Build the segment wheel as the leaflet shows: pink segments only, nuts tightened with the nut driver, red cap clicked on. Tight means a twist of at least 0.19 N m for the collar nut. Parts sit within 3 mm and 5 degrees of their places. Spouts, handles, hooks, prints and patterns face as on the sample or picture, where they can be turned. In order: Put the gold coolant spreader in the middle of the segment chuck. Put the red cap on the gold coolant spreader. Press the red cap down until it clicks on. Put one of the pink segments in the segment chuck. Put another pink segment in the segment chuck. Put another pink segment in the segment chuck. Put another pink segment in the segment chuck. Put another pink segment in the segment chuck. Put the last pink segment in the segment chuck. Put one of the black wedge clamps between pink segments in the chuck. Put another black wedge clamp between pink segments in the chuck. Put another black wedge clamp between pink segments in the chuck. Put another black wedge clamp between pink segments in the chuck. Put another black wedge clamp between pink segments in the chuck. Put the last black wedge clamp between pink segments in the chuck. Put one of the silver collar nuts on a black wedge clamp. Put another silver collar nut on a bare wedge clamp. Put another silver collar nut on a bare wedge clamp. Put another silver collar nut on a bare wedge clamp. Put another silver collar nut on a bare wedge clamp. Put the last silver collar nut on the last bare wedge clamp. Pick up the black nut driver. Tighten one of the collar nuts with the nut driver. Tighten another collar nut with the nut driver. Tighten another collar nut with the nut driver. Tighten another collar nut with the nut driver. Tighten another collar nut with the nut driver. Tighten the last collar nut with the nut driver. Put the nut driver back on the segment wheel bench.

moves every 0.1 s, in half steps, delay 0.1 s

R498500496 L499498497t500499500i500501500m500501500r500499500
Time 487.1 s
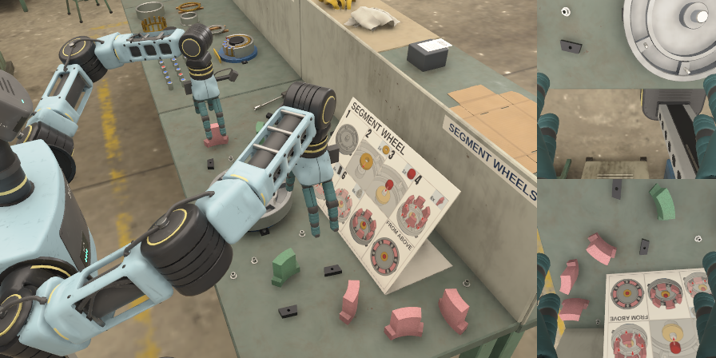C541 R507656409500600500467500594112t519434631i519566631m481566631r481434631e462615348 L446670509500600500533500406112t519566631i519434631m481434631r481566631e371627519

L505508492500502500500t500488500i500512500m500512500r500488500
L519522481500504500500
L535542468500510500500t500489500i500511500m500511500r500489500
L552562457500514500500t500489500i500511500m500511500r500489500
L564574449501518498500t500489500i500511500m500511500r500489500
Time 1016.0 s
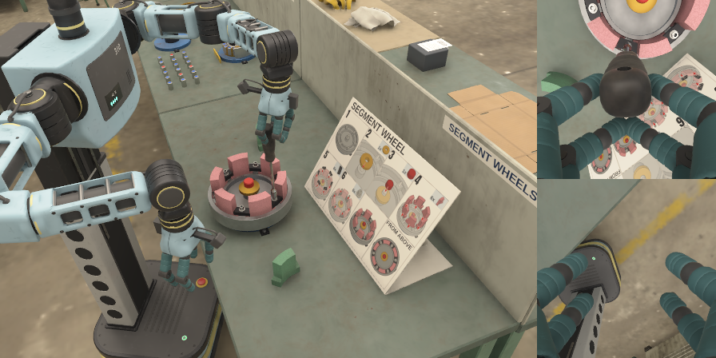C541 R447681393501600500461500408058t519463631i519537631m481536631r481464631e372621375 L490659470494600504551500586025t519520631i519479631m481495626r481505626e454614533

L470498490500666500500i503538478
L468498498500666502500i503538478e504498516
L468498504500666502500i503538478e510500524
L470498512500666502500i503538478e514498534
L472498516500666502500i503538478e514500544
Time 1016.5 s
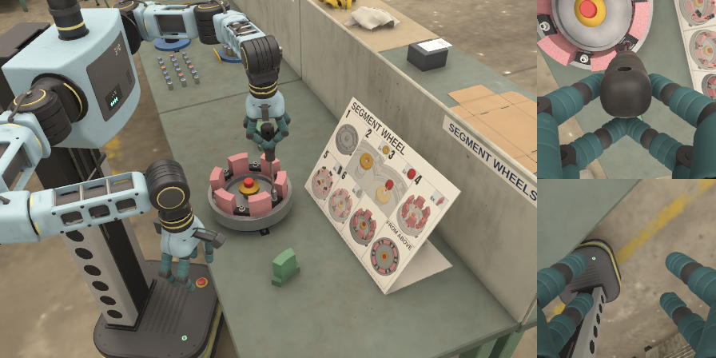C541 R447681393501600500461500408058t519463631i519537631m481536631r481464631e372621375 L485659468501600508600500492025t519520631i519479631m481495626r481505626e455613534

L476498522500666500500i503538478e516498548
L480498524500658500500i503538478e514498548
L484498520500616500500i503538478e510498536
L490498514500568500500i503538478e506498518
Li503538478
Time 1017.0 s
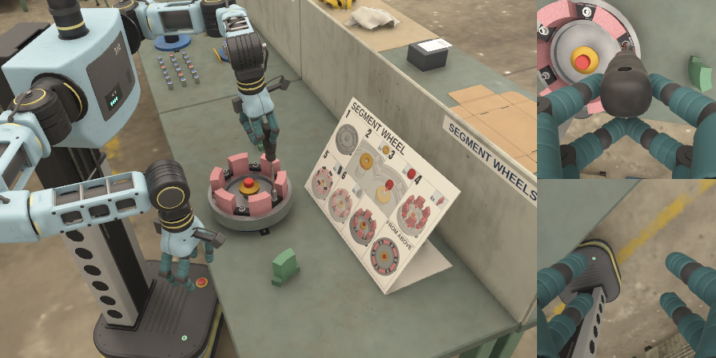C541 R447681393501600500461500408058t519463631i519537631m481536631r481464631e372621375 L481659471507600503542500409025t519520631i519479631m481495626r481505626e458613543

Li503538478
Li503538478
Li503538478
L498498504500500500500i503538478
L498494504500498500500i503538478
L500490502500490500500i503538478
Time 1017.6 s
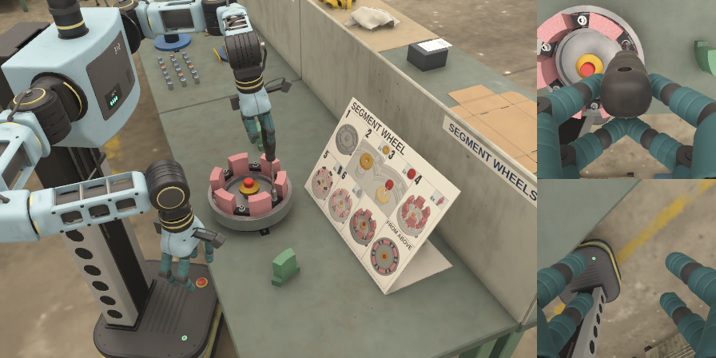C541 R447681393501600500461500408058t519463631i519537631m481536631r481464631e372621375 L481659471507600502530500405025t519520631i519479631m481495626r481505626e458613544

L502490496500460500500i503538478
L504492490500424500500i503538478
L508496484500388500500i503538478
L514498484500364500500i503538478e483496448
L518500486500350500500i503538478e481496450
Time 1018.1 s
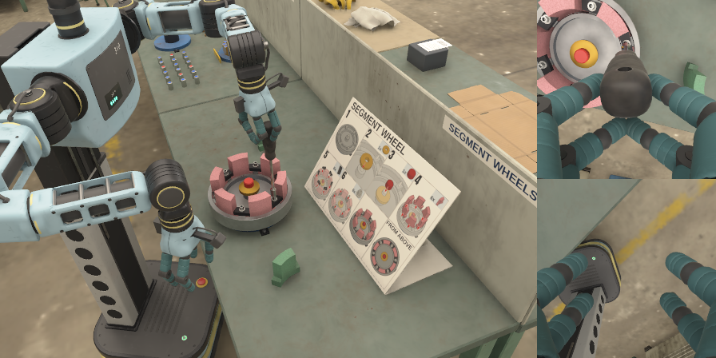C541 R447681393501600500461500408058t519463631i519537631m481536631r481464631e372621375 L482658469505600505566500425025t519520631i519479631m481495626r481505626e457613541

L522498492500342498500i503538478e482494454
L524498498502340498500i503538478e482500456
L524498504500340498500i503538478e488500466
L524498508500340498500i503538478e490502476
L522498514500340498500i503538478e496502490
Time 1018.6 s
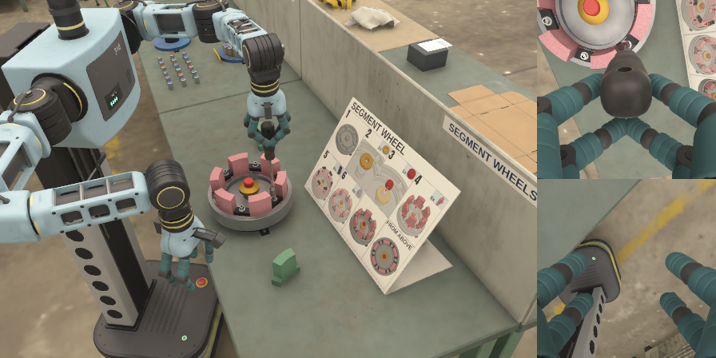C541 R447681393501600500461500408058t519463631i519537631m481536631r481464631e372621375 L487658468498600507598500520025t519520631i519479631m481495626r481505626e454612533

L520498520500340500500i503538478e502504502
L516498524500340500500i503538478e508506516
L510498528500338500500i503538478e514504532
L506498530500338500500i503538478e516504546
L498498532500338500500i503538478e521506552
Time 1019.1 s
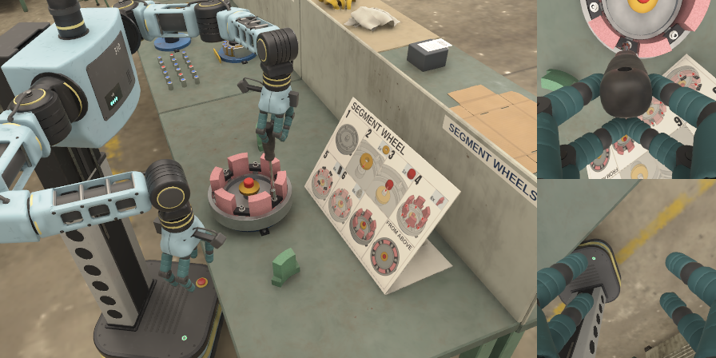C541 R447681393501600500461500408058t519463631i519537631m481536631r481464631e372621375 L491658471493600502529500596025t519520631i519479631m481495626r481505626e455613535

L494498532500340500500i503538478e519504558
L488498528498340500500i503538478e517502562
L482498526498338500500i503538478e515500558
L478498522498338500500i503538478e511498554
L474498518500338502500i503538478e506496544
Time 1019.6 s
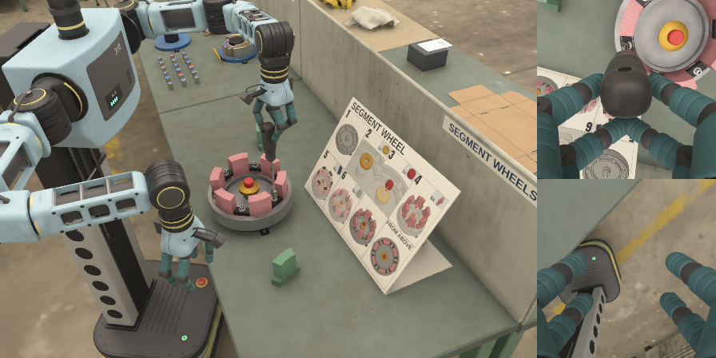C541 R447681393501600500461500408058t519463631i519537631m481536631r481464631e372621375 L490658476496600495429501570025t519520631i519479631m481495626r481505626e459613546

L470498512498338502500i503538478e504492536
L470498508498338502500i503538478
L470498502498338500500i503538478
L470498496500338500500i503538478
L474498488500338500500i503538478e496486484
